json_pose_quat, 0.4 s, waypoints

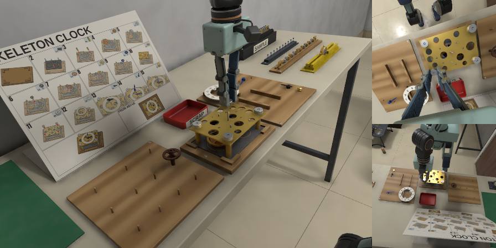R 485 -65 74, 0 0 -100, 4 100 0, 19. Base. Camera 130 451 396, 60 -60 -53, -75 -65 -11
{"arm": {"position": [0.485, -0.065, 0.074], "rotation": [0.002, 0.020, 1.000, 0.000], "gripper": 0.019}, "base": [0.000, 0.000, 0.000]}

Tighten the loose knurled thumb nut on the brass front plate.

{"arm": {"rotation": [0.002, 0.024, 1.000, 0.000], "gripper": 0.034}}
